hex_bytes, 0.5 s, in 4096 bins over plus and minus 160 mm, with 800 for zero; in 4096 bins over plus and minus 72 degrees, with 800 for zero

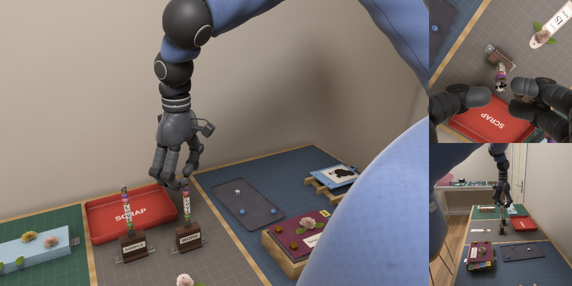R -80 405 605, 0 100 0, -50 0 -87, 20, tips 0 -22 158, 15 21 160, -15 20 160. Camera 609, 0 46 89, 100 1 0

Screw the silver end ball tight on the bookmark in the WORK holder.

82D8587FF7FE806223DE1800800800800800800800800800
